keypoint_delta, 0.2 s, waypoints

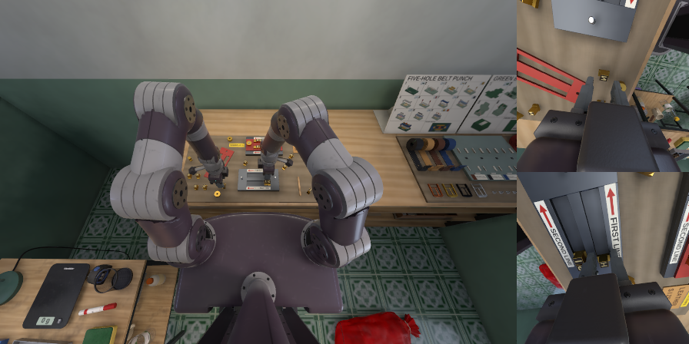R 44 746 386, -1 100 0, 0 0 100, 28. L -172 726 335, 0 100 0, -1 0 -100, 34. Base. Head 0 62. Camera 794, 0 88 47, 100 0 0

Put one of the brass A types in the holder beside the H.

R503482500500500496502499508 L500500500 B500500500 E500499
